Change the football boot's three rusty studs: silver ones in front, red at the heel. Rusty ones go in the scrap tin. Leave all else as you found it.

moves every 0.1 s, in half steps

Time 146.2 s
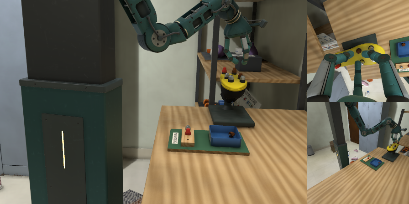C514 R583536550524596510424525440023t500480653i518510653m483510652e500515514

hold
hold
hold
R499502497499500502500
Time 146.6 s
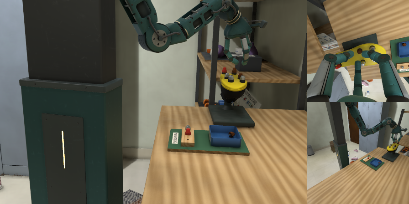C514 R583536551524597510424525440023t500480653i518510653m483510652e500515514

R503514504495504513500
R505528507492510525500
R506530510491512527500
R505526507493510523500
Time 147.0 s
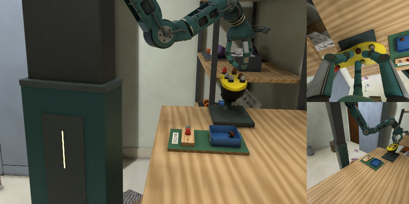C514 R583541552511599504419512443023t500480653i518510653m483510652e506511517

R503514504495504513500
R500506500497502505500
hold
hold
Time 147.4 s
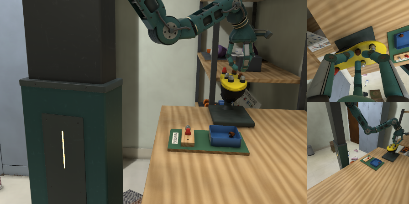C514 R583543552505600502417505445023t500480653i518510653m483510652e508509518

hold
hold
hold
hold
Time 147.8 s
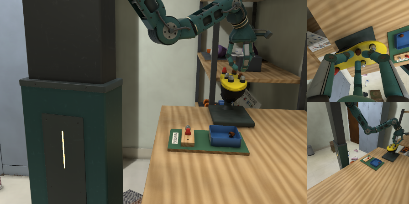C514 R584543552505600502417505445023t500480653i518510653m483510652e508509518

R500514500
R500530500502502501500
R500536500502504501500
R500528500500506500500
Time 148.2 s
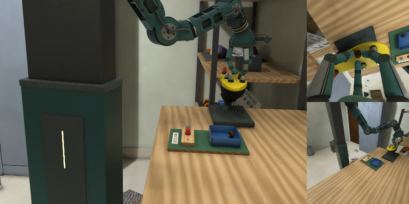C514 R584548552505600502416505446023t500480653i518510653m483510652e507510518

R500516500
R500506500500502500500
hold
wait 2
Rt500505500i495497500m504498501
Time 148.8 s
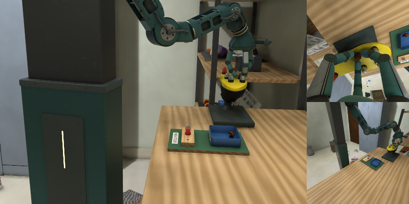C514 R584550552505600502415505448023t500480653i518510653m483510652e507510518

R500500500500498500500
R500502500500496500500t500505500m504498500
R500502500500496500500t500506500i495497500m506497500
R500500500500496500500i495497500m501499499
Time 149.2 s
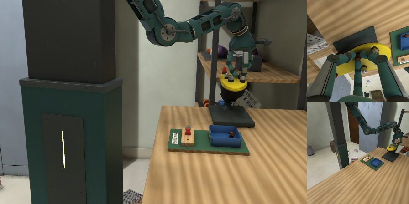C514 R584550552505600502416505446014t500485653i513508653m486508653e507510517

R500500500500492500500t500504497i494496496m507496496
R500502500498474499500t500513492i483490488m518490488
R500502500496452498500t500517490i479488484m523487485
R500500500496426498500t500516491i479488486
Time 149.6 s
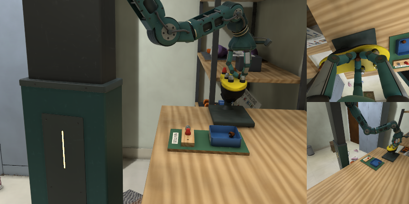C514 R584550552505600502427505432011t500486652i512507652m487508652e508510517

R501500498496408498500t500518490i477487484m524486484
R501500498496396498500t500520489i475486482m524486483
R501500498495396497500t500522487i472484479m527485481
R501500498495396497500
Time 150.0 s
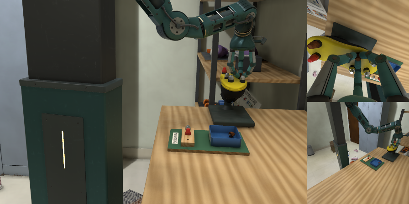C514 R584550552505600502486503401010t500487652i512507652m488507651e516504515

R502500496495396497500
R502500496495396497500i472483478
R504500497495394497500
R504500497495396497500
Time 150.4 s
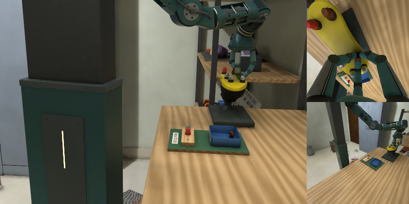C514 R583550552505600502556499417010t500487652i512507652m488507652e527492518

R504500497495402497500
R501500498496436498500
hold
Rt500519489i474485481m524487484
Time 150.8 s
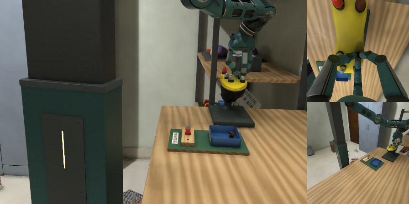C514 R583550552505600503587497451010t500487652i512507652m488507652e534481522

R504500497498500499500t500520488i473484479m526486482
Rt500521487i472483478m527485481
Rm527485481
Rt500516491i478487485m521488487
Rt500506498i492495496m508496497
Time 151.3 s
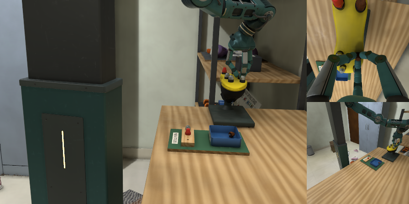C514 R583550552505600502587497451010t500487652i512507652m488507652e534480523

R504498497500502500500t500499500i501500500m499500500
R504498497500504500500t500499500
R503500499500512500500t500499499i501501499m499501499
R501500498502548501500t500499499i502501499m498501499
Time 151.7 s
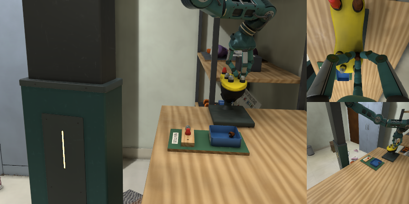C514 R584550552505600502584497445015t500484652i513508652m486508652e534481522

R501500498504588500500t500497499i503502500m497502500
R499500497504612500500
R498500499505616503500
R497500501507618504500
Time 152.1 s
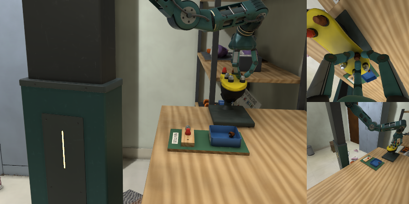C514 R584550552505600502522501402021t500481652i516509652m484509652e523497517

R497502501507616504500
R497502501505616503500i501501500
R499500502505616503500t500500501
R499498502506616501500t500499501
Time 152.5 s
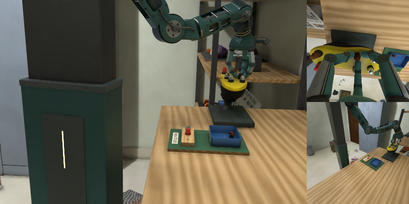C514 R584550552504600502444504418022t500481652i517510652m483510652e512507515

R499498502506608501500
R499500502504570500500
R499500502500530500500
Rm499500500
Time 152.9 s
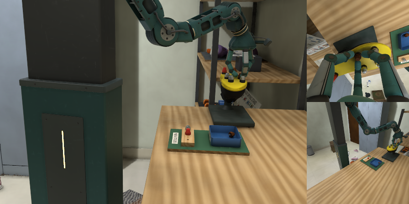C514 R584550552505600502415506448023t500480653i517510653m483510652e507510517

R500500500
hold
hold
R500500500500498500500t500505500i496497500m504498500
R500502500500496500500
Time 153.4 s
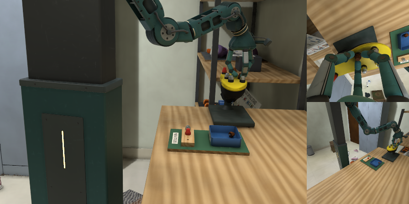C514 R584550552505600502415505447019t500482653i516509653m484509652e507510518

Rt500505500i496497500
R500502500500490500500t500505500i495497500
R498500499498452499500t500505500i495497500m499500500
R498500499496412500500t500502498i497498498m504498498
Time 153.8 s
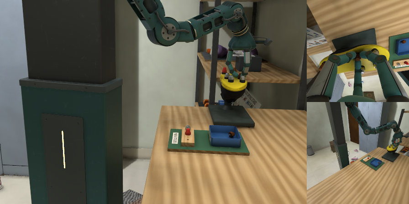C514 R584550552505600502429505430014t500485654i512507654m485509653e508510517

R500502500494388499500t500507496i492495495m509495496
R500502500495384497500t500511493i488493491m514492492
R500500500496384498500t500512494i487493492m514492493
R501500498495384497500
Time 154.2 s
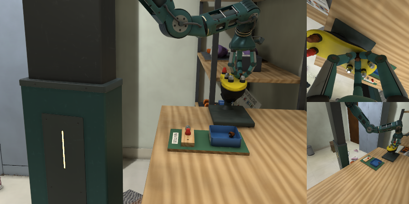C514 R584550552505600502502502400012t500486652i511507652m487508652e517504515

R501498498495382497500m512493494
R501498498495384497500t500511495
R501498498494388499500
R501498498495396497500
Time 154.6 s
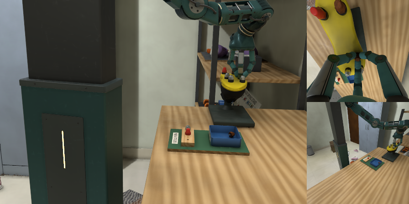C514 R584550553505600502573498432012t500486652i511507652m487508652e529489519

R499498497496428498500
R499498497498466499500t500510495i489494494m511493494
Rt500508496i491495495m509494495
Rt500509496i489494494m510493495
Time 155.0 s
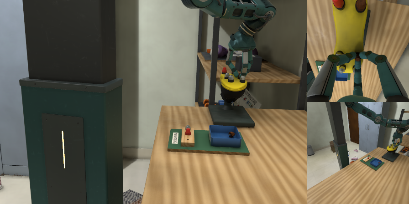C514 R583550553505600503588497452012t500486652i512507652m487508652e534480522

Rt500508496i490494494m509494495
Rt500504498i496497498m504497498
R501498498500504500500t500499500i501500500m499500500
R501498498500506500500t500499500
R502498496500508500500t500498500i501501500m498501500
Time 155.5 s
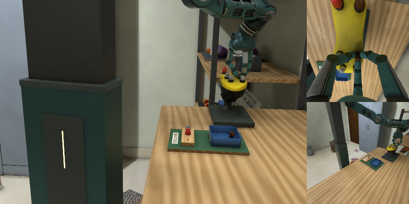C514 R584550552504600503586498450015t500484653i513508653m486508652e534480522

R501500498500540500500t500498500i502501500m498501500
R501500498502582501500t500497500i503502500m497502500
R498500499506610501500t500498499m499501500
R498498499506616501500
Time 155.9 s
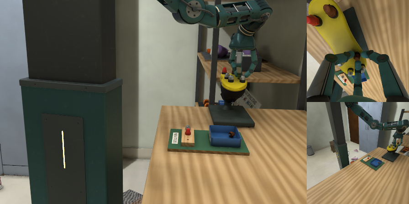C514 R584550552505600502545500411021t500480652i516509653m484510652e527492518

R497500501505616503500
R497500501505616503500
R497502501506616501500
R499500502506616501500m499500500
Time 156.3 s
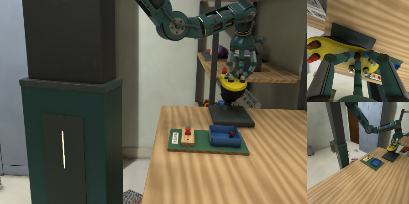C514 R584550552505600502466503406022t500480652i517510653m484509652e514505515

R499500502506616501500
R499500502505614503500
R499500502504578500500t500499501i501500500
R501498503503536499500
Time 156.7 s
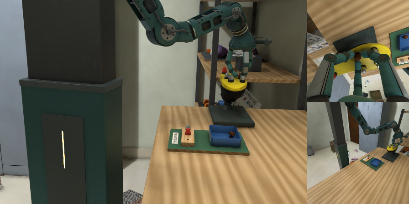C514 R584550552505600502415506447023t500480652i517510653m483510652e507510517

hold
hold
R498502499499498502500t500502500i498499500m501499500
R498502499499496502500t500506500i495497500m504498501
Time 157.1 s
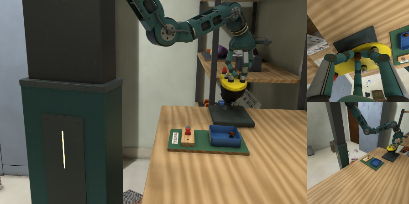C514 R584550552505600502415505447022t500480653i517510653m483510652e507510518

R498502499500496500500m504498501
R500502500500488500500t500506500i495497500m504497500
R500502500498452499500i495497499m502499499
R500500500496412500500t500503498i496498498m504497498
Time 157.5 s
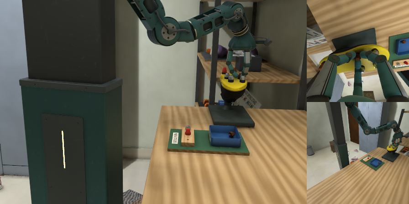C514 R584550552505600502429505430014t500485654i513507653m486508653e508510517

R499500497495390497500t500507496i491495495m510494495
R501500498495384497500t500511494i487492492m514492492
R501500498495382497500t500512494i486492492m515491492
R501500498495382497500m514492492
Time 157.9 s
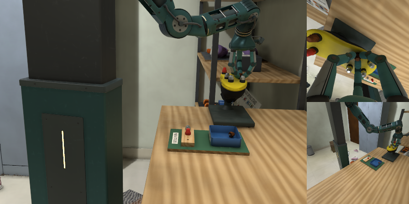C514 R584550552505600502503501400012t500485652i511507652m487507652e517504515

R501498498496382498500i487492492
R501498498496384500500
R501498498494390499500
R501498498495396497500
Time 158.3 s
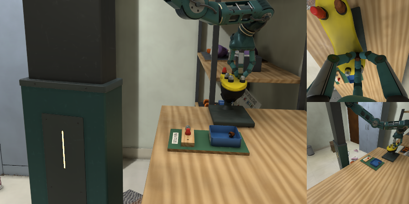C514 R584550552505600502573498432011t500485652i511507652m488507652e529489519

R499498497496428498500
R499498497498466499500
hold
hold
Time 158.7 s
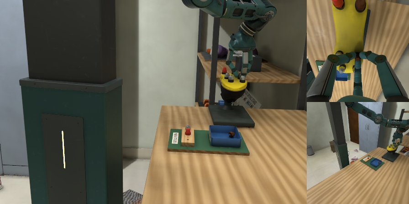C514 R584550552504600503587497451011t500486652i512507652m488507652e534480522

Rt500510496i488493493m511493494
R499498497498504499500t500504498i495497497m505497497
Rt500499500i501500500m499500500
R499498497500512500500t500499500
R501498498502550501500t500498500i501501500m498501500
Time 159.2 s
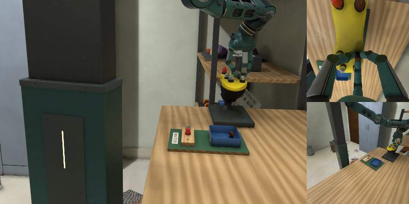C514 R583550552504600502586497449015t500484653i514508653m486508653e534481522

R501500498504590500500t500498500i501501500m498501500
R499500497506612501500t500497500i503502500m496502500
R498500499506616501500t500497499
R499500502505616503500
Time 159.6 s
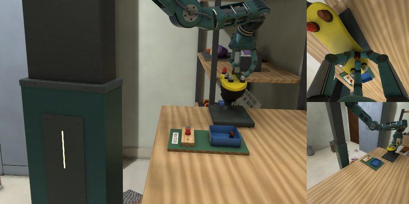C514 R584550552505600502532500405021t500480653i516509653m484509653e523497516

R499500502505616503500
R499500502505616503500t500501500i501501500
R497500501506616501500
R497500501506616501500
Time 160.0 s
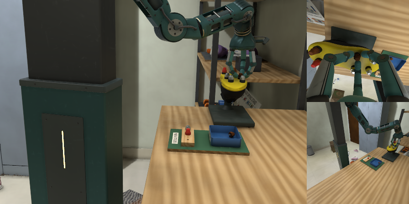C514 R584550552504600502453503412023t500480652i517510653m483510653e512507515

R497500501506610501500
R501500503504572500500
R501500503
hold
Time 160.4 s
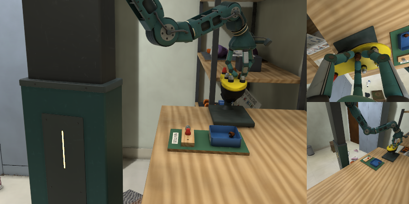C514 R584550552505600502415506448023t500481652i517510653m483510653e507510517

hold
R498500499t500502501i497498500m503498500
R498502499499498502500t500504501i495497500m505497500
R498502499499496502500t500505500i495497500
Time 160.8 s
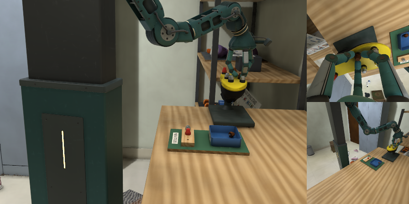C514 R583550552505600502415505447019t500482653i515509653m484509653e507510517

R500502500500488500500t500506500i494497500m505497500
R500500500498452499500t500501499i494497499m501500499
R500502500496412500500t500503499i496498498m504498498
R501502498494390499500t500507496i491495494m509495495
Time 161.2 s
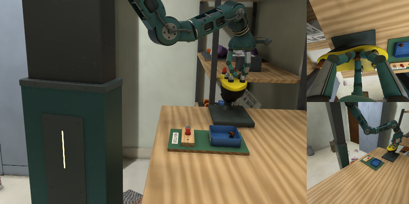C514 R583550552504600502436504423014t500484653i512507654m486508653e509509516

R500500500495384497500t500511495i488493492m513492493
R500500500496382498500t500513494i486492491m515491492
R500500500496384498500t500512494
R499498497496384498500m514492492
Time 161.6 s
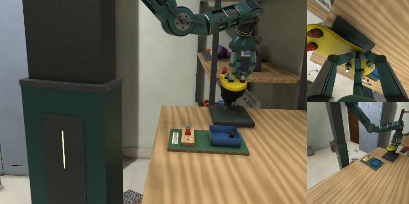C514 R584550552504600502513501401011t500485653i511507652m487507652e520500516

R499498497495384497500
R501498498495388497500
R501498498495394497500
R499498497496428498500
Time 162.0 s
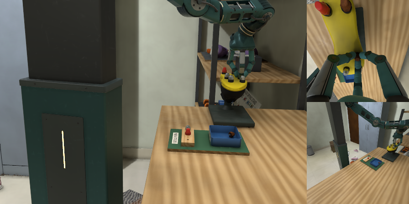C514 R584550552505600502579498439011t500485652i511507652m488507652e532485521

R499498497497468501500
Rt500510495i487492492m512493493
Rt500511495i486492492m513492493
Rt500510496i488493493m511493494
Rt500504498i495497497m505497497
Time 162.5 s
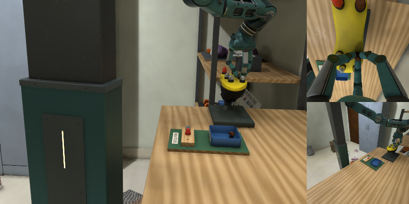C514 R584550552504600502587498451012t500485653i512507653m487507652e535479523

R499498497t500499500i501500500m499500500
R499498497501504498500
R499498497501508498500t500498500i501501500m498501500
R501498498502540501500t500498500i501501500m498501500
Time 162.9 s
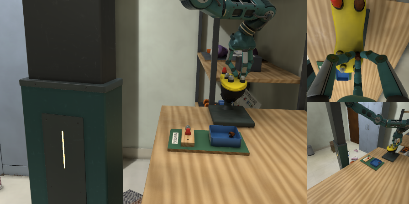C514 R583550552505600502585497447016t500483653i514508653m486508653e534481522

R501500498502578501500t500496499i503502499m496502500
R498502499504606502500
R497500501506614501500
R499498502506616501500
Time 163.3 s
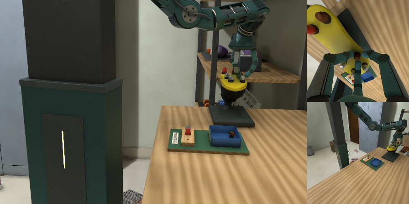C514 R584550552505600502528500404023t500479652i517510652m483510653e524496517

R497500501505616503500t500501500i501501500
R497500501505616503500
R497502501505616503500t500500501
R499500502506616501500
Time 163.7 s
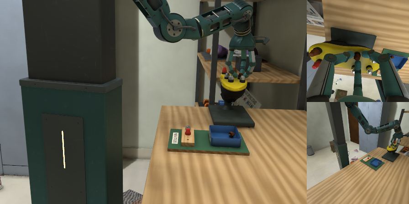C514 R583550552504600501449503414023t500480652i517510652m483510653e512507515

R499500502506614501500
R499500502504584500500
R499500502503540499500
hold
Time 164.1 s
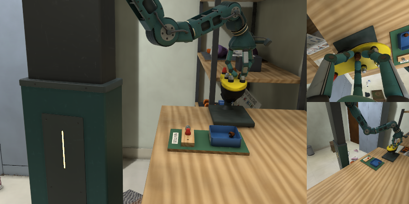C514 R583550552505600503415506448024t500480653i517510652m483510653e507510517

hold
R500500500499498502500t500502500i499500500m501499500
R500500500499496502500t500506500i496498500m505497500
R500500500
